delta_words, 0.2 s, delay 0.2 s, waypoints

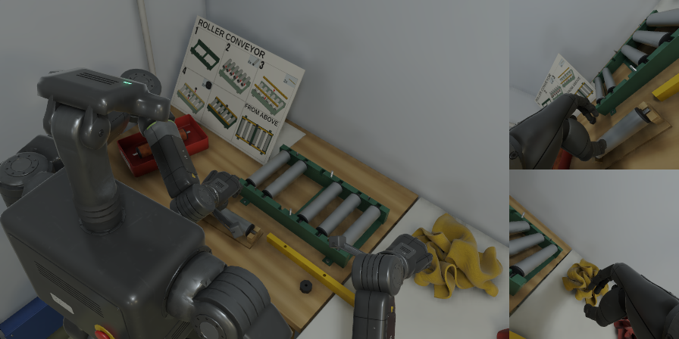R 323 889 552, 25 96 15, 64 -28 72, 26, tips 15 26 124, 23 67 126, 6 67 126, -10 40 66, -21 39 59. L -63 934 763, -8 93 35, -57 24 -78, 44, tips 15 -17 124, 24 -76 125, 6 -76 125, -10 -41 66, -22 -39 59. Base. Camera 1026, 1 73 68, 100 -1 0

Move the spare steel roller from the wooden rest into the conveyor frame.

R up 1 open 1t500499500i500500500m500500500r500500499l500500500 L down 15 cw 1 open 1t500500500i500500500r500500500l501500500 B500500500
